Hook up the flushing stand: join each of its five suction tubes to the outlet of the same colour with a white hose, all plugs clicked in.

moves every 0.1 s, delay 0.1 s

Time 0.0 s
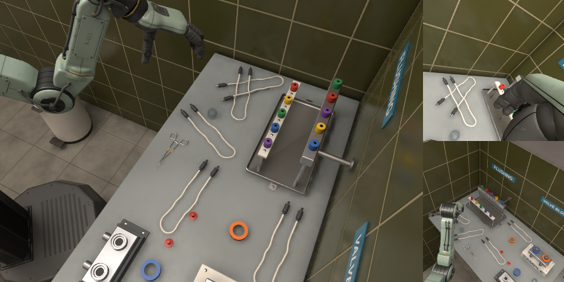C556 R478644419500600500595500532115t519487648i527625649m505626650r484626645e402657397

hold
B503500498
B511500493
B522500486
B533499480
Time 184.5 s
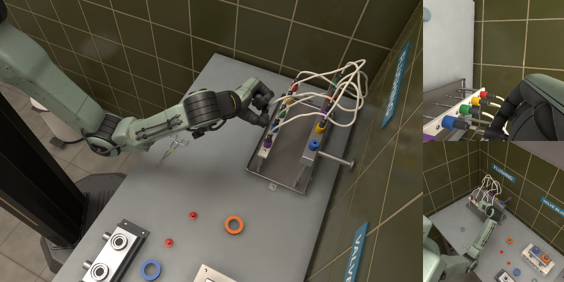C556 R547668385582557493510497599000t520542627i525567630m508554576r486552568e433682377

R527483471504505483500
R531487471503505484500
R535493474503505487500
R538498478503504489500
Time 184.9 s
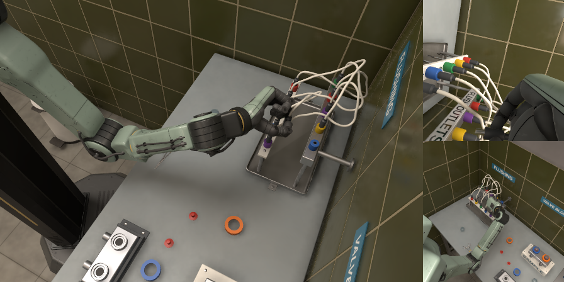C556 R561661372592538490515489598000t520542627i525567630m508554576r486552568e435680373

R537505485501502493500
R533511492
R524514498
R514514500t508527484
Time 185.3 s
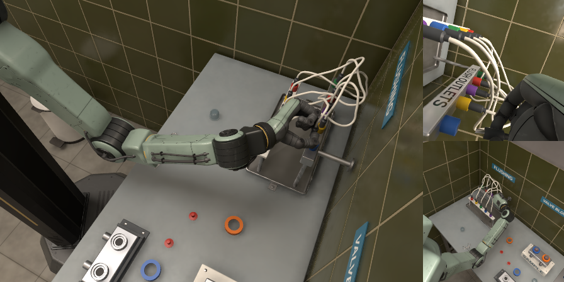C556 R575665367594533489516487598000t520542627i525567630m508554576r486552568e442675370

R506510501
hold
hold
R500503501505500500500
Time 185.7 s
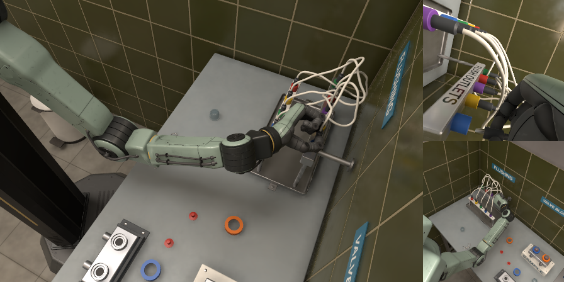C556 R577667367594533489516487598000t520541627i525567630m508554576r486552568e443675371

R501505501510500501500
R501505501
R501503500502500500500
R500504500
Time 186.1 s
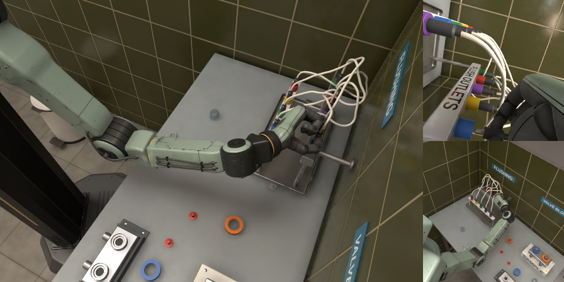C556 R577669367594534492516478596000t521541627i525567630m508554576r486552568e443675370

R500506500
hold
hold
R500502501
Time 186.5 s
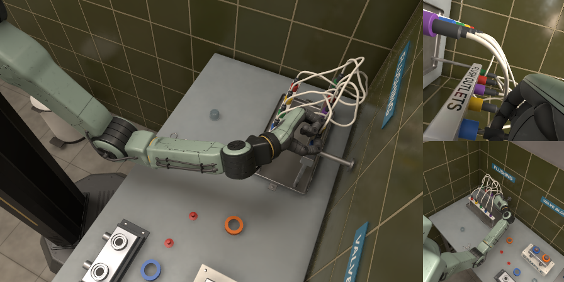C556 R577670367594534492516478596000t520542627i525567630m508554576r486552568e442675370

hold
R500503500
R500506500
R501509500
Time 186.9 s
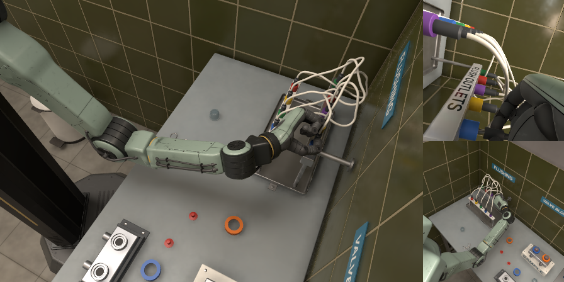C556 R577671367594534492516478596000t520542627i525567630m508554576r486552568e442675370

R501512500
R501514499
R501517497t509527485
R502519496t507526484
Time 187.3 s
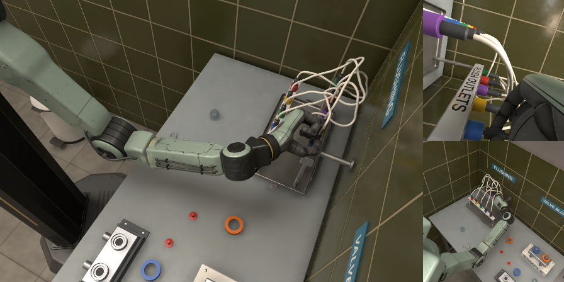C556 R577673367594534492516478596000t519542627i525568630m508554576r486552568e442675370

R502519495
R502522494
R501519495500500501500t509526487i507471479
hold
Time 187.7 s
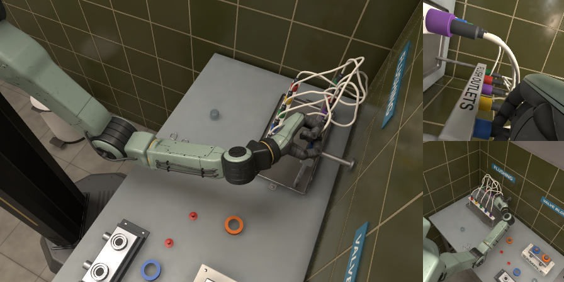C556 R578675366594533492516477596000t516547622i524568632m508554576r486552568e443675370

Ri507470477
hold
R499514499t510522489
R498507502t509515494i505477483m500500502r500499502
R496501505t507500502i502494494m500499504r500499506
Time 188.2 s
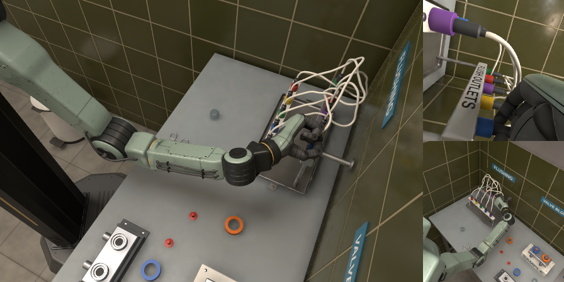C556 R578675366594534492517477596000t516547623i524568632m508554576r486552568e442675370

R496500505t504490505i499507498m500499511r501496509
Rt505489505i499509498m500499511r501497509
R497500503t504490503i498509498m499500509r500499508
Rt503493502i499504500m499500507
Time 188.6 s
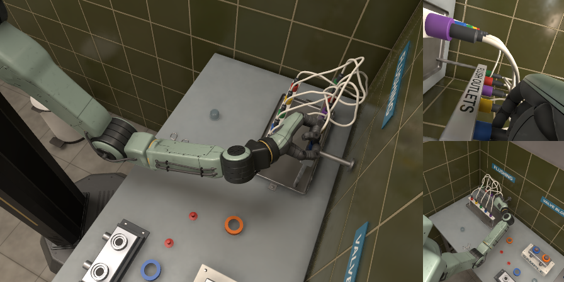C556 R577674367594534492517478596010t522536629i524577630m508553588r487548579e441676371

Rt502496501m499500505r500501501
R501501500t501500500r500500499
R499501501t499502499i500501500
R494501501m500501503
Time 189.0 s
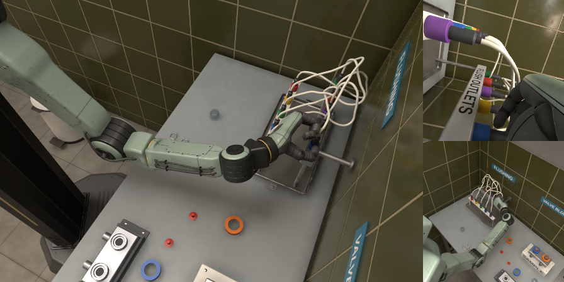C556 R576674368594534492516478596013t523533629i523578630m507552591r486548580e441676371

R485499502
R475496503m501500499
R468496504m500500498
R464496504m500500498
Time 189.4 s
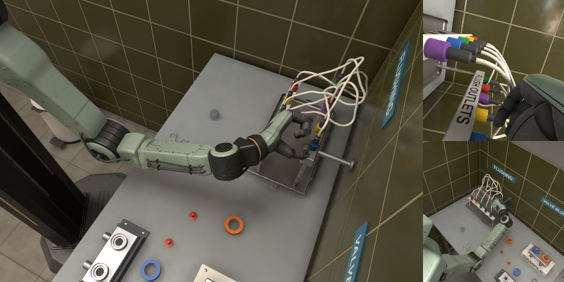C556 R566673369594534492517478596012t522534629i523579630m508552592r486548580e433682373

R462495505t500497500i499503500m500500498
R461495505i500502500
R457493505
R452489505
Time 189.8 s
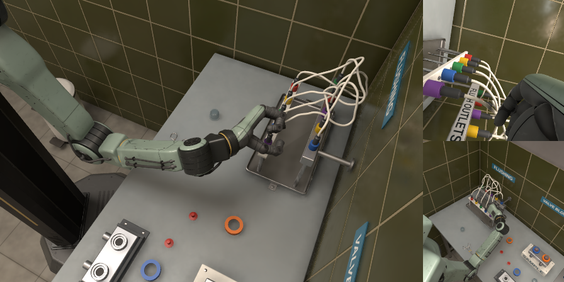C556 R549671371594534492517478596016t522532629i523581630m508553590r486548580e420688377

R448486506
R447486506
R450486506
R454486506
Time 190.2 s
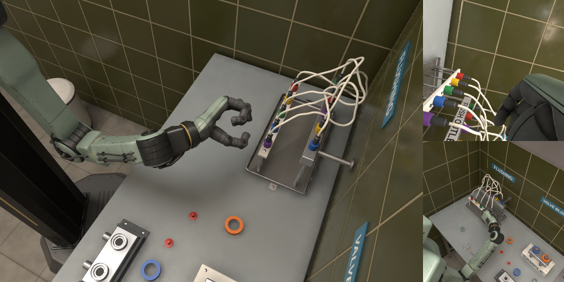C556 R526665374594534491517478596016t522531629i523581630m508553590r486548580e404693382

R461487505
R470490504
R482493502
hold
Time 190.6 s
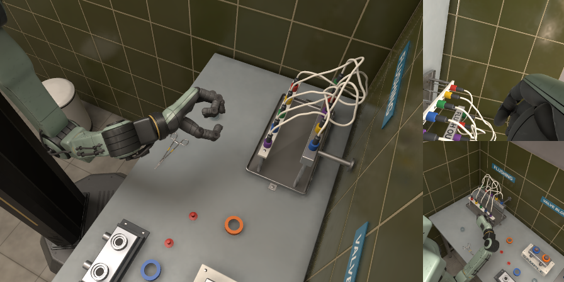C556 R512660376594534492517478596016t522531629i523581630m508553590r486548580e396695385

R500500500
hold
hold
hold
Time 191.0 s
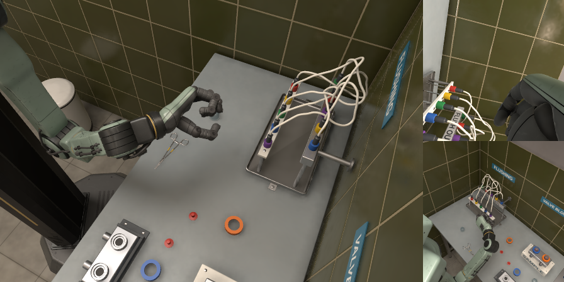C556 R512660376594534492516478596016t522531629i523581630m508553590r486548580e396695385

hold
hold
hold
hold
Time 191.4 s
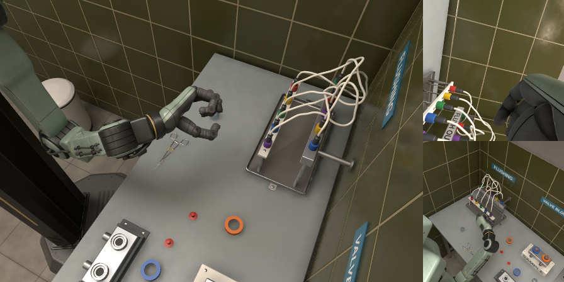C556 R512660375594534492516478596016t522531629i523581630m508553590r486548580e396695385

hold
hold
hold
hold
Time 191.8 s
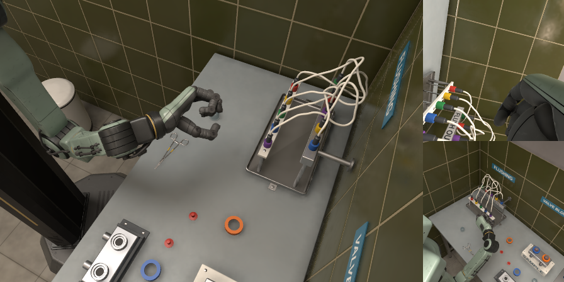C556 R512660376594534492516478596016t522531629i523581630m508553590r486548580e396695385

done
